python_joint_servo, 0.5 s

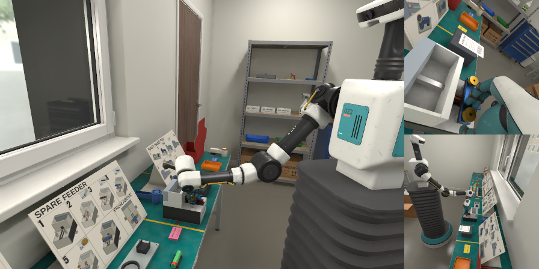R joints 34 2 54 -29 -108 122, 471 -347 873, 1 0 -100, -61 -80 -1, 35, tips 14 22 124, 24 72 125, 6 71 125, -10 40 66, -22 39 59. Torso joints 450. Base. Camera 619 530 1424, -19 -94 -27, -98 19 4
arm.servo_j([0.585, 0.035, 0.936, -0.510, -1.881, 2.132])
arm.gripper.move(0.035)
arm.move_thumb(0.014, 0.022, 0.124)
arm.move_index(0.024, 0.072, 0.125)
arm.move_middle(0.006, 0.071, 0.125)
arm.move_ring(-0.010, 0.040, 0.066)
arm.move_little(-0.022, 0.039, 0.059)
torso.move(0.450)
base.move(0.000, 0.000, 0.000)

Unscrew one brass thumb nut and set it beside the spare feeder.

arm.servo_j([0.787, 0.082, 0.624, -0.256, -1.980, 2.613])
arm.move_thumb(0.015, 0.021, 0.124)
arm.move_middle(0.006, 0.072, 0.126)
arm.move_little(-0.021, 0.039, 0.059)
